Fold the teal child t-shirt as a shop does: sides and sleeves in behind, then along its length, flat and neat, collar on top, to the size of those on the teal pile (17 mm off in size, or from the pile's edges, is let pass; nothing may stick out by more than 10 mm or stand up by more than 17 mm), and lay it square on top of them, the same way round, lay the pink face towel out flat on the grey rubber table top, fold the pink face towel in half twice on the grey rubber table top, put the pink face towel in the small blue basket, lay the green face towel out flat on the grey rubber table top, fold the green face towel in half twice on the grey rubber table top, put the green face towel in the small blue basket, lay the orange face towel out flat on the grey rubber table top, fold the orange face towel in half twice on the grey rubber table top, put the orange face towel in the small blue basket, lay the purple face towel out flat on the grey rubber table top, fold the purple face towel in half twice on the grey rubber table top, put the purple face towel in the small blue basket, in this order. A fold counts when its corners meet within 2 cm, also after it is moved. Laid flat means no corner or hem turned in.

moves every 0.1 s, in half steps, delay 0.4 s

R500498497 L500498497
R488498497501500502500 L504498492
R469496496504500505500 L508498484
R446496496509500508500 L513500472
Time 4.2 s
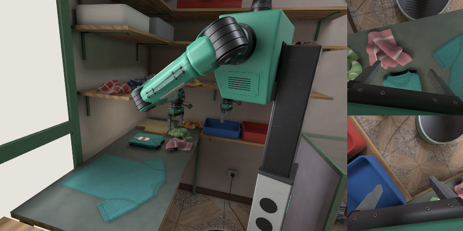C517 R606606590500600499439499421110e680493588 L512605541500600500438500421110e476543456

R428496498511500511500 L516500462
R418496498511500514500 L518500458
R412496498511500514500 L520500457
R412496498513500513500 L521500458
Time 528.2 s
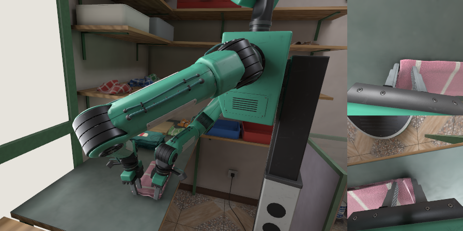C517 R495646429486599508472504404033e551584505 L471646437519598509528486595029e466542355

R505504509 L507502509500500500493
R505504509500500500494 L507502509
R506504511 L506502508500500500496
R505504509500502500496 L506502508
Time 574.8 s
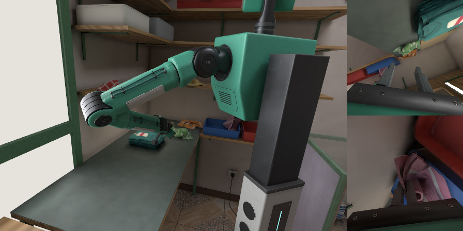C517 R645615656469572562532569435007e699563537 L504607527522547586427449546046e444545409

hold
hold
hold
hold
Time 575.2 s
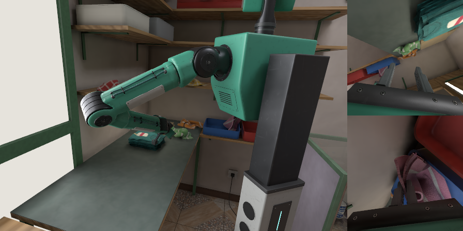C517 R645615656469572562532569435007e699563537 L504607527521547586427449546046e444545409

hold
hold
R490498503
R478498507500502500500
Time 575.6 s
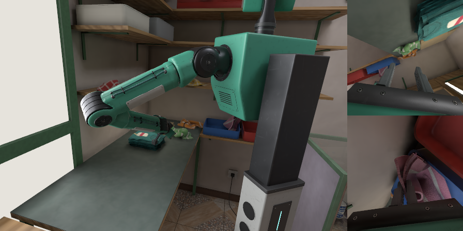C517 R645615656469572562532569435007e699563537 L504607527521547586427449546046e444545409

R467498510
R459496512502504499500
R457496513502504499500
R456498512500504500500
R456498512500508500500
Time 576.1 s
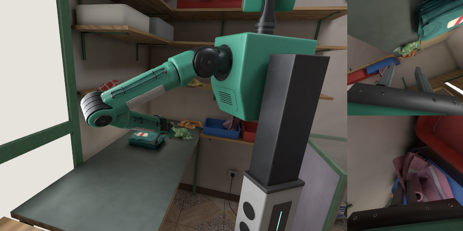C517 R642615657469572562532569435007e697564538 L504607527521547586427449546046e444545409

R456500509500510500500
R456498509500510500500
R459498509500510500500
R466500506500508500500
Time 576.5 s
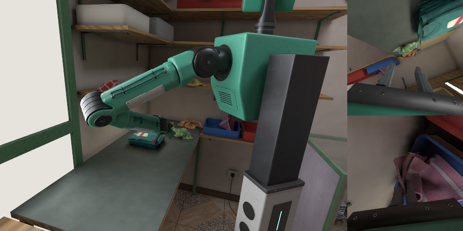C517 R634615660471572563530570435007e690565542 L504607527521547586427449546046e444545409

R477498503500506500500
R490498500
R499498498
hold
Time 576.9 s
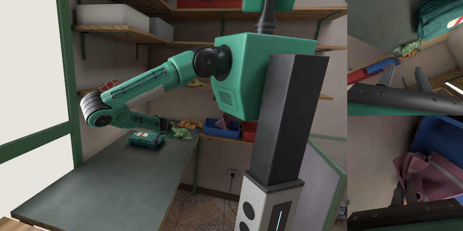C517 R623615663476572565525570433007e680568545 L504607527521547586427449546046e444545409

hold
hold
hold
hold
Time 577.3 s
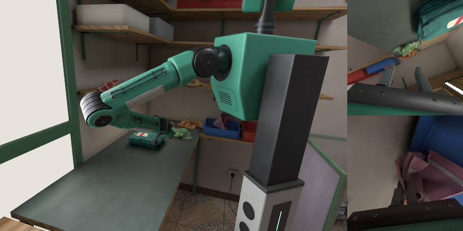C517 R620615664478572566523570432007e677568545 L504607527522547586427449546046e444545409

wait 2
R499502493497508500500
R496508488494516499500
R492514483492524499500
R491518479490530497500
R490520475489532499500
R489522473489532499500e454518496
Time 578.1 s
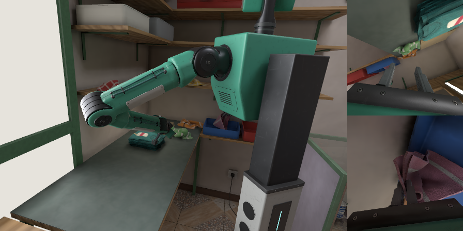C517 R620615663479572566522569431007e677568545 L504607527521547586427449546046e444545409

R491526469486532498500
R490528465483530501500
R490530465481530502500
R490532465481528502500
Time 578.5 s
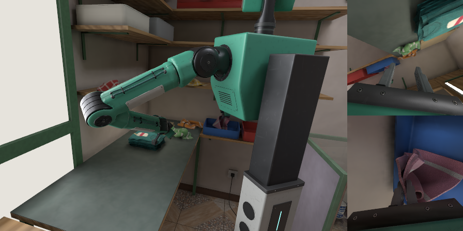C517 R618620659493577563508564423007e670572544 L504607527522547586427449546046e444545409

R489534463482522504500
R492536463482518504500
R495530471485514504500
R498520481490508503500
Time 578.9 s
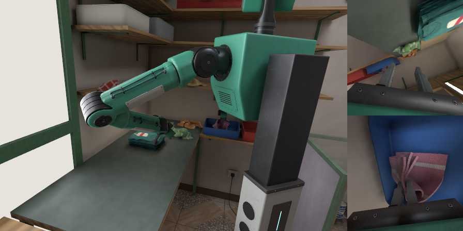C517 R615627651508585552486552416007e662575544 L504607527522547586427449546046e444545409

R499508488
hold
R502498499
hold
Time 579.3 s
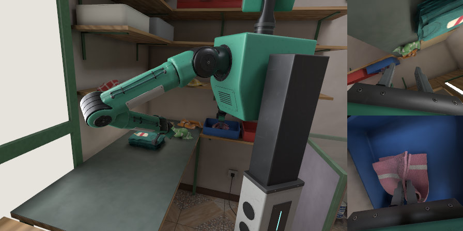C517 R614634645512591540475542413007e656576543 L504607527522547586427449546046e444545409

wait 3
R498506494
R493512491500502500510
R492514486498502501500
R493510485494500502513
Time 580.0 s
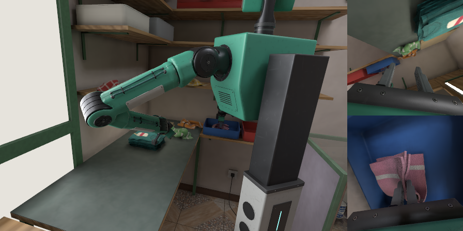C517 R613635644512591539474541412007e655576543 L504607527522547586427449546046e444545409

R496506485490500503500
R496502485488500504511
R496500485486500505500
R497498487486500505509
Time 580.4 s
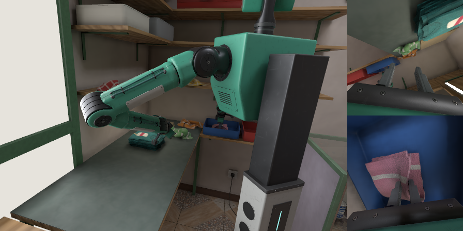C517 R611638642511592538473540412025e654577542 L504607527522547586427449546046e444545409

R497494487488500504500
R497490487491500502500
R500476490
R501466494500500500500
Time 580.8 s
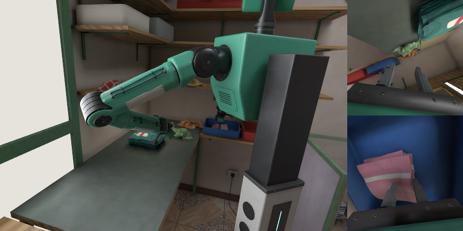C517 R610639639509595529472530409044e653577543 L504607527522547586427449546046e444545409

R502464493504500499500
R501466492509500498500
R501468492510500497500
R498470491509500498500
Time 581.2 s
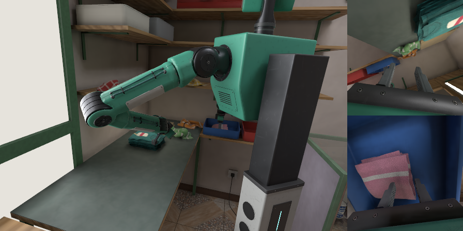C517 R610636637508597524472525407045e653576544 L504607527522547586427449546046e444545409

R498476491506500498500
R499484493504500499500
R502492496
hold
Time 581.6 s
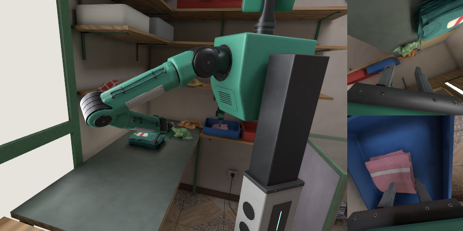C517 R610628636509595530473532409045e656577542 L504607527522547586427449546046e444545409

R502498499
hold
R504498499
R517498502
